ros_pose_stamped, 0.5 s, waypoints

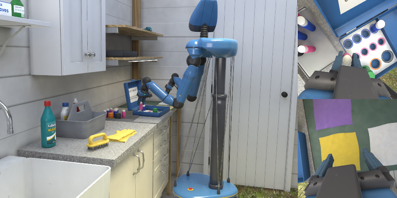R 449 -465 112, 44 0 -90, 0 -100 0, 94. L 539 119 114, 32 -29 -90, -69 -72 -1, 30. Base. Camera -253 2765 538, 26 -96 -14, -96 -26 1
right_pose: {position: {x: 0.4491, y: -0.4645, z: 0.1124}, orientation: {x: -0.975, y: 0.000, z: -0.223, w: 0.001}}
right_gripper: {position: 0.0940}
left_pose: {position: {x: 0.5390, y: 0.1191, z: 0.1137}, orientation: {x: 0.905, y: -0.362, z: 0.208, w: 0.080}}
left_gripper: {position: 0.0297}
base: {forward: 0.0000, left: 0.0000, turn_left: 0.000}

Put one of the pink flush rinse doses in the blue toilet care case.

right_pose: {position: {x: 0.4490, y: -0.4649, z: 0.1124}, orientation: {x: -0.976, y: 0.000, z: -0.220, w: 0.001}}
left_pose: {position: {x: 0.5169, y: 0.0270, z: 0.1133}, orientation: {x: 0.941, y: -0.254, z: 0.215, w: 0.058}}
left_gripper: {position: 0.0247}
base: {forward: -0.0001, left: 0.0001, turn_left: 0.000}
